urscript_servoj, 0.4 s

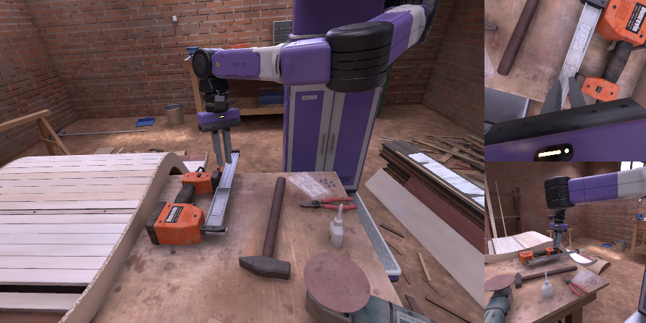R joints 31 85 94 97 103 96 22, 490 -508 111, 21 4 -98, 49 -87 6, 16. Torso joints 409. Camera 1068 -401 465, -85 -8 -53, -5 100 -7
servoj([0.5459, 1.4814, 1.6430, 1.6853, 1.8035, 1.6724, 0.3903])
rq_move(218)
set_torso([0.409])

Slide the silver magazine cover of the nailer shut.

servoj([0.5931, 1.4441, 1.6058, 1.7276, 1.7733, 1.6968, 0.0225])
rq_move(232)
